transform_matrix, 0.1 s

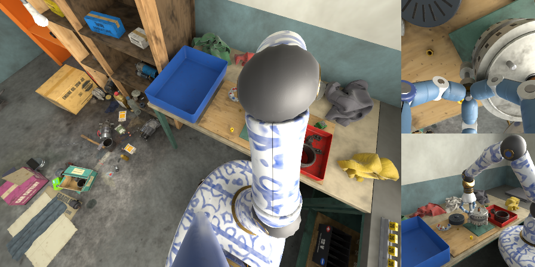R 439 142 135, -1 -4 -100, -82 -58 3, 8, tips 0 -12 132, 11 5 133, -9 7 133. Base. Camera -8 179 711, 35 19 -92, 48 -88 0
matrix: 0.576 -0.818 -0.007 0.439 -0.817 -0.575 -0.036 0.142 0.025 0.027 -0.999 0.135; gripper: 0.008; thumb: 0.000 -0.012 0.132; index: 0.011 0.005 0.133; middle: -0.009 0.007 0.133
base: 0.000 0.000 0.000

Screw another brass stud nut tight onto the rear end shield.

matrix: 0.570 -0.822 -0.010 0.439 -0.821 -0.569 -0.035 0.141 0.023 0.028 -0.999 0.134; gripper: 0.006; index: 0.010 0.006 0.133; middle: -0.010 0.007 0.133
